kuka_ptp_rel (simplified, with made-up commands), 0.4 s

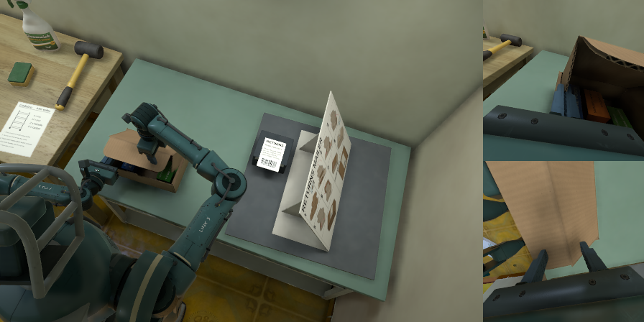R joints 86 17 -81 90 86 -99 -18, 462 -26 215, 0 -1 -100, 100 0 0, 63. L joints 39 47 -88 125 -35 -81 95, 452 154 117, 97 2 -25, 2 -100 0, 2. Torso joints 432. Base. Camera 18 -396 1262, 43 9 -90, 29 -95 5

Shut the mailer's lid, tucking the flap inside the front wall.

R: PTP_REL {A1 -2.28, A2 1.08, A3 -2.52, A4 3.42, A5 -6.49, A6 4.09, A7 2.28}
R: GRIP(49.3)
L: PTP_REL {A1 0.30, A2 0.92, A3 -0.36, A4 -0.06, A5 -0.18, A6 1.59, A7 -0.48}
L: GRIP(0.2)
